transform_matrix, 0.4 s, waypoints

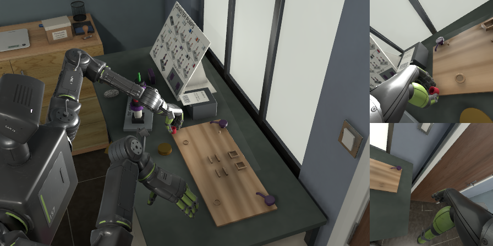R 427 -2 281, 0 0 -100, 100 0 0, 96, tips 15 -12 123, 21 106 124, 4 106 125, -13 107 122, -28 104 102. L 331 578 33, 0 0 -100, -64 -77 0, 17, tips 15 -29 125, 21 -61 126, 4 -62 126, -13 -63 122, -28 -65 110. Base. Camera 565 -705 1183, -11 75 -65, 99 15 0
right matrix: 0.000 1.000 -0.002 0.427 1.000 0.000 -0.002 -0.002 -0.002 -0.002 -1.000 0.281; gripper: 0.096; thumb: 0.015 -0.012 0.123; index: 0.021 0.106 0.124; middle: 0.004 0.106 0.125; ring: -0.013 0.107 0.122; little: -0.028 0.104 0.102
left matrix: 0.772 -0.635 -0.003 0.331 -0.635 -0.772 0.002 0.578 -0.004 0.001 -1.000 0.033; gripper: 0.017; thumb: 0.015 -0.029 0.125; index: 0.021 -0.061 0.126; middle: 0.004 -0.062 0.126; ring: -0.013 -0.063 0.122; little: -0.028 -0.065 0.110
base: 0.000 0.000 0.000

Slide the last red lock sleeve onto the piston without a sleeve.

right matrix: 0.000 1.000 -0.002 0.426 1.000 0.000 -0.002 -0.002 -0.002 -0.002 -1.000 0.281
left matrix: 0.774 -0.633 -0.001 0.330 -0.633 -0.774 0.003 0.578 -0.003 -0.002 -1.000 0.033; gripper: 0.001; thumb: 0.016 -0.039 0.122; index: 0.021 -0.056 0.124; middle: 0.004 -0.058 0.124; ring: -0.013 -0.055 0.122; little: -0.028 -0.057 0.110
